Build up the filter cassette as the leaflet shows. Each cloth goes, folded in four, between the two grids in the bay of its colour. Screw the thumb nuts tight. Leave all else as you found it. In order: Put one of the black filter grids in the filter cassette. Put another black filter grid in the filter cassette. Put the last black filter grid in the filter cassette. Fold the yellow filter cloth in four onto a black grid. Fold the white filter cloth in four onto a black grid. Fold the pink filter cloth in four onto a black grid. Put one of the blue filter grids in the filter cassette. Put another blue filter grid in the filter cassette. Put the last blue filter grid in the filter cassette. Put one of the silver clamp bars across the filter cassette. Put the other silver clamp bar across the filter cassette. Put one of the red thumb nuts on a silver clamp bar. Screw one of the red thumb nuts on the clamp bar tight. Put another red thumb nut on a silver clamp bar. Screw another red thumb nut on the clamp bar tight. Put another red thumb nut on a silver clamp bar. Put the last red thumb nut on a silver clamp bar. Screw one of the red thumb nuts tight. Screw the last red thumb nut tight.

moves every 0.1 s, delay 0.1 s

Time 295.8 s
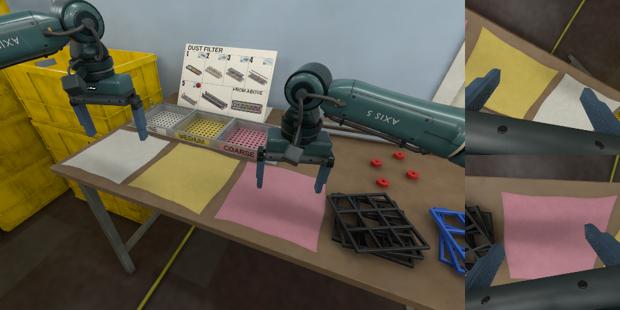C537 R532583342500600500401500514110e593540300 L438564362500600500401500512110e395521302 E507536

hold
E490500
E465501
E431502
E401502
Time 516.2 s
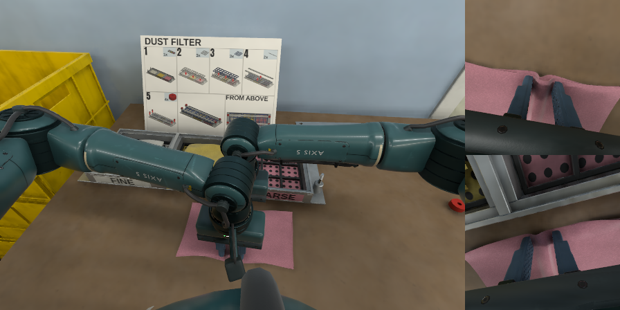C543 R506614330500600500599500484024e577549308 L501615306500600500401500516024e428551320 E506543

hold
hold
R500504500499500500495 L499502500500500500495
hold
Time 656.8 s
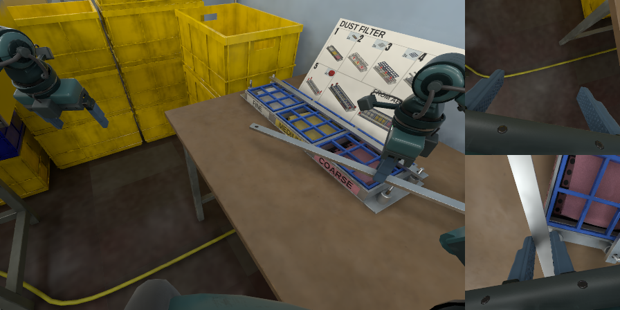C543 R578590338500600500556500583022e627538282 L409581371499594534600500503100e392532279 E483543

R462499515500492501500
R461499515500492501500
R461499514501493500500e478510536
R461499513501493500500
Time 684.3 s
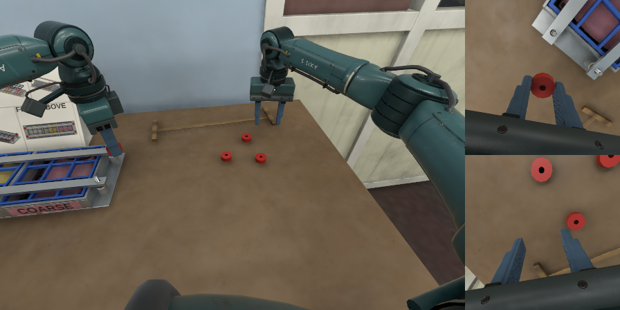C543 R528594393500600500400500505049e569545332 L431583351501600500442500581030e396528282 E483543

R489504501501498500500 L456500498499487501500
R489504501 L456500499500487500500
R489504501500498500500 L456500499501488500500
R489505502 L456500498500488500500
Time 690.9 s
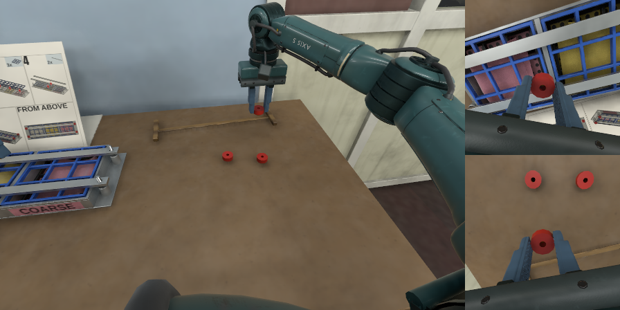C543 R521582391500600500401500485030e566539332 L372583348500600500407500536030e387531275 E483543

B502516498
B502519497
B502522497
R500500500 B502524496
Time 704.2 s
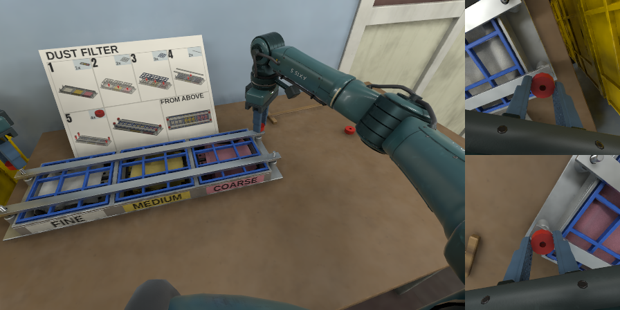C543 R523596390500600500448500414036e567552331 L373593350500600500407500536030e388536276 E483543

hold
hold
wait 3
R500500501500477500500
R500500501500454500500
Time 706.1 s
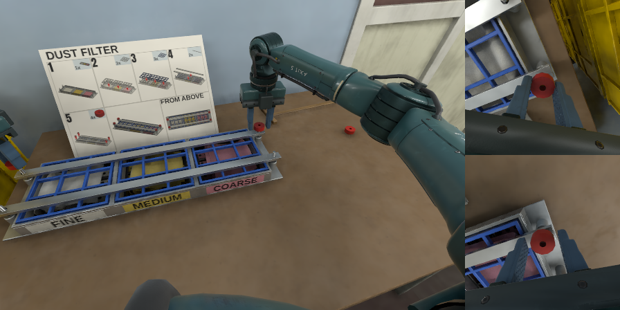C543 R523596391500600500594500534042e568548331 L373593350500600500407500536030e388536276 E483543

R500500500500444500500
R500500500500443500500
R500500500500443500500
R500500500500444500500
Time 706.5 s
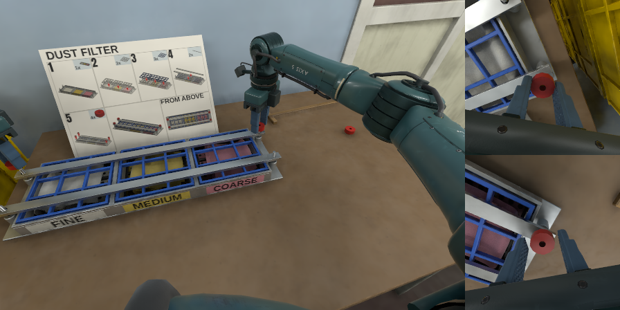C543 R523596391500600500549500587042e568547331 L373593350500600500407500536030e388536276 E483543

R500500500500444500500
R500500500500444500500
R500500500500443500500
R500500500500443500500
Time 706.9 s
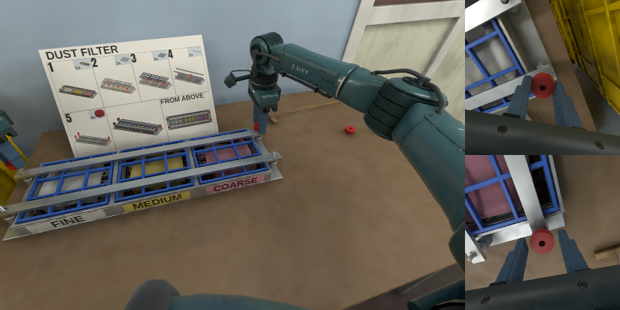C543 R523596391500600500460500592042e568546332 L373593350500600500407500536030e388536276 E483543

R500500500500444500500
R500500500500444500500
R500500500500444500500
R500500500500447500500
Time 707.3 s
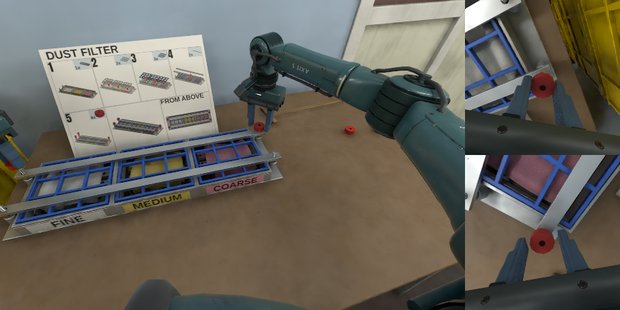C543 R523596391500600500406500534042e569545332 L373593350500600500407500536030e388536276 E483543

R500500500500466500500
R500500500500487500500
hold
hold
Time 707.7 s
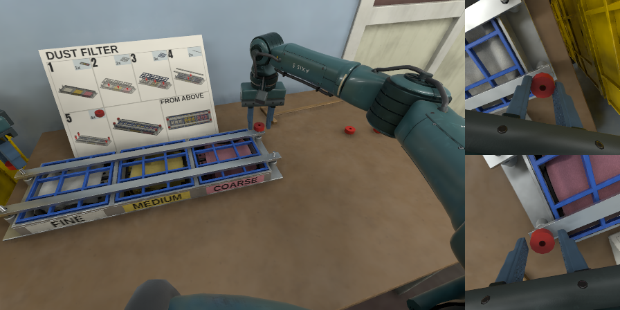C543 R523596391500600500400500494042e569545332 L373593350500600500407500536030e388536276 E483543

R500500500500500500495
hold
R500500500500500500495
R500500500500500500495
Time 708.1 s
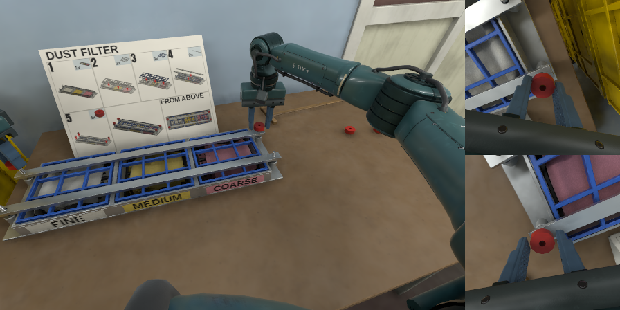C543 R523596391500600500400500494034e569545332 L373593350500600500407500536030e388536276 E483543

R500500500500500500495
R500500500500500500495
hold
R500500500500500500495
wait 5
R500500500500504500500
R500500500500510500500
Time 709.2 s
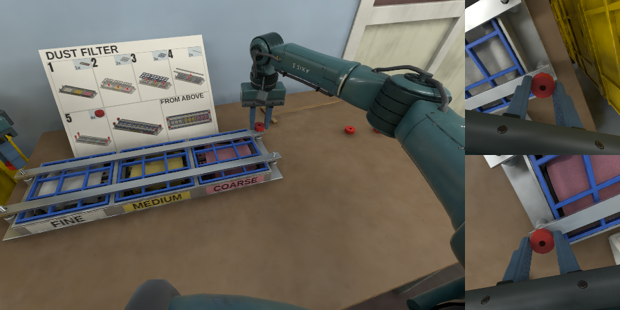C543 R523596391500600500400500494030e569545332 L373593350500600500407500536030e388536276 E483543

R500500500500514500500
R500500500500516500500
R500500500500516500500
R500500500500516500500
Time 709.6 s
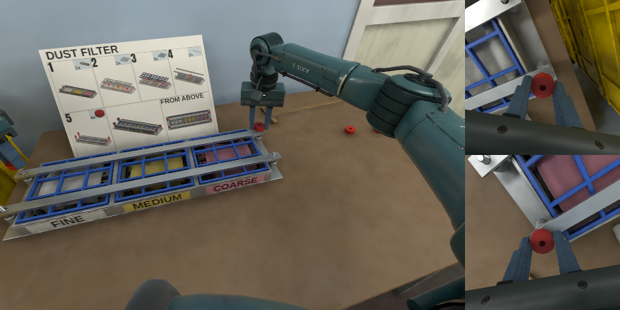C543 R523596391500600500401500515030e569545332 L373593350500600500407500536030e388536276 E483543

R500500500500516500500
R500500500500516500500
R500500500500516500500
R500500500500516500500
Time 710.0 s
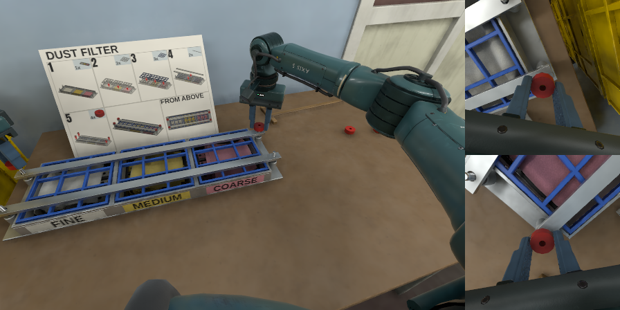C543 R523596391500600500407500537030e569545332 L373593350500600500407500536030e388536276 E483543

R500500500500516500500
R500500500500516500500
R500500500500516500500
R500500500500516500500
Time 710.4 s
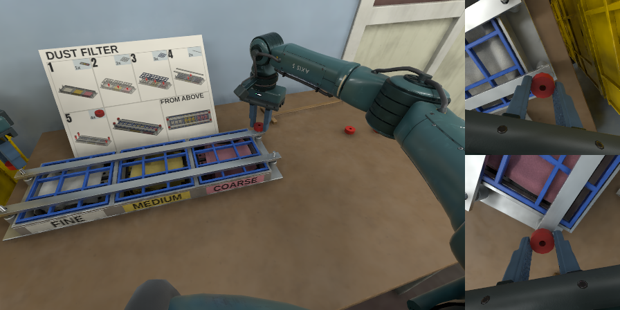C543 R523596391500600500418500558030e569545331 L373593350500600500407500536030e388536276 E483543

R500500500500516500500
R500500500500515500500
R500500500500515500500
R500500500500516500500
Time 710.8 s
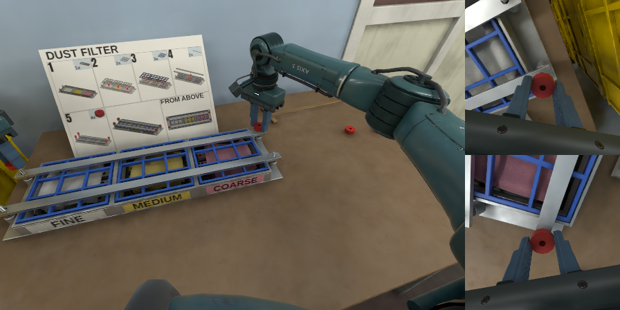C543 R523596391500600500434500575030e569545331 L373593350500600500407500536030e388536276 E483543

R500500500500513500500
hold
hold
hold
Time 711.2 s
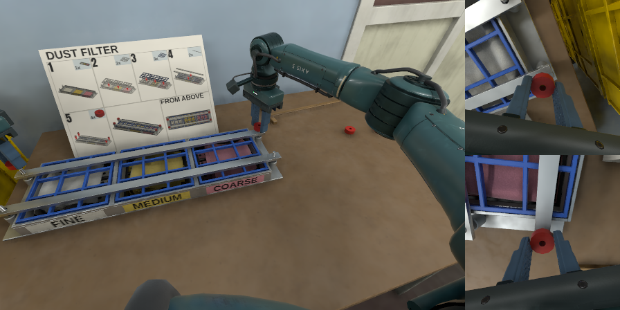C543 R523596391500600500445500584030e569546331 L373593350500600500407500536030e388536276 E483543

R500500500500509500500
R500500500500525500500
R500500500500536500500
R500500500500540500500
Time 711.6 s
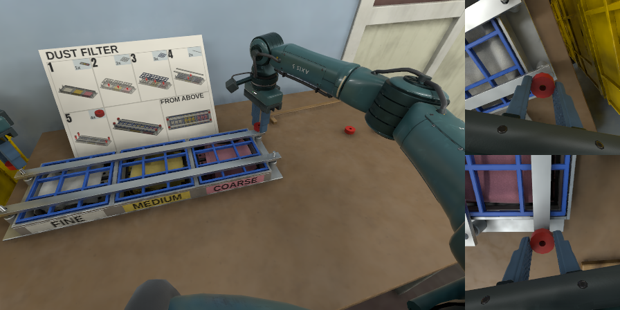C543 R523596391500600500466500594030e569546331 L373593350500600500407500536030e388536276 E483543

R500500500500541500500
R500500500500541500500
R500500500500541500500
R499500500500541500500
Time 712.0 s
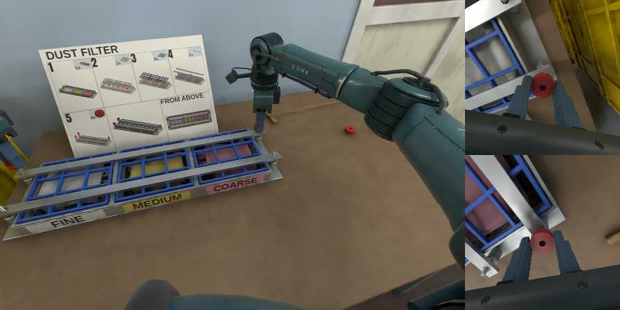C543 R523596391500600500524500597030e569546331 L373593350500600500407500536030e388536276 E483543

R499500500500541500500
R499500500500541500500
R500500500500541500500
R500500500500541500500
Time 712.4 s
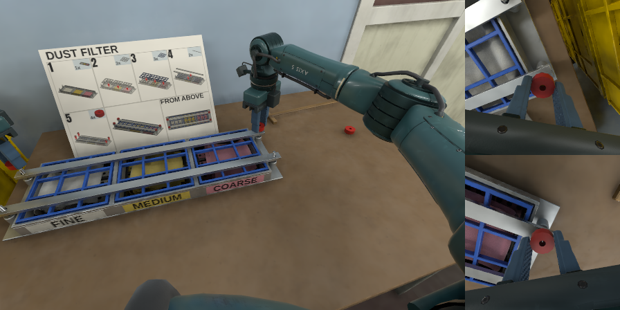C543 R523596390500600500569500572030e568547331 L373593350500600500407500536030e388536276 E483543

R500500500500541500500
R500500500500541500500
R500500500500541500500
R500500500500541500500
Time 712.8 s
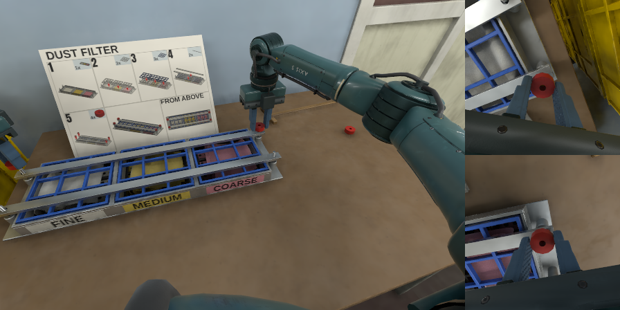C543 R523596390500600500599500514030e568548331 L373593350500600500407500536030e388536276 E483543

R500500500500541500500
R500500500500541500500
R500500500500541500500
R500500500500541500500
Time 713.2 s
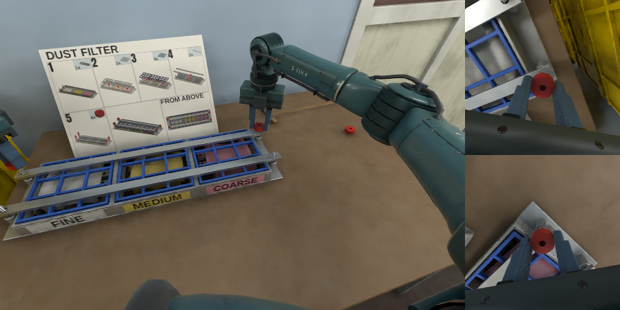C543 R523596390500600500590500456030e568549331 L373593350500600500407500536030e388536276 E483543

R500500500500541500500
R500500500500541500500
R500500500500541500500
R500500500500541500500
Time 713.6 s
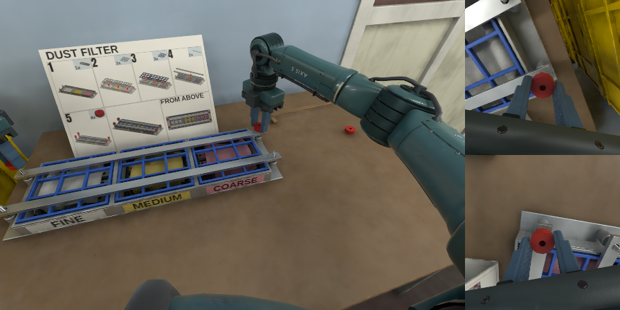C543 R523596390500600500556500417030e568549331 L373593350500600500407500536030e388536276 E483543

R500500500500541500500
R500500500500540500500
R500500500500540500500
R500500500500532500500
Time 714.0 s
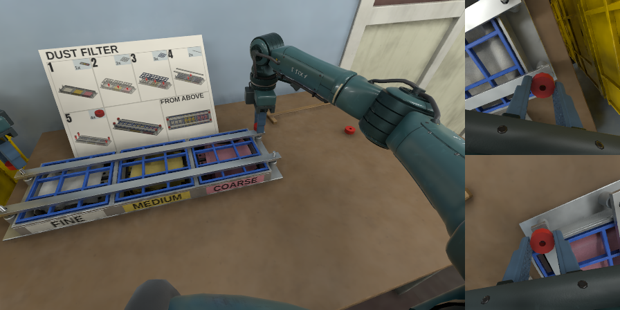C543 R523596391500600500493500400030e568550331 L373593350500600500407500536030e388536276 E483543

R500500500500517500500
hold
hold
R500500500500500500517
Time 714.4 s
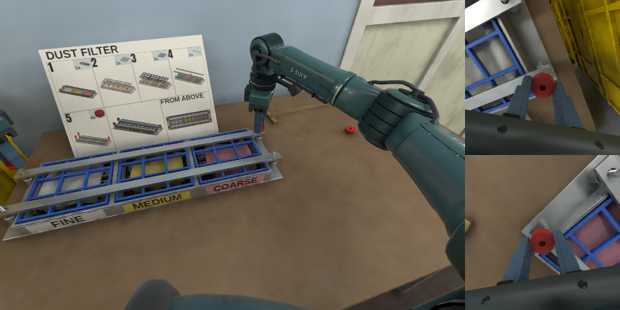C543 R523596391500600500471500404030e568551331 L373593350500600500407500536030e388536276 E483543

hold
hold
hold
hold
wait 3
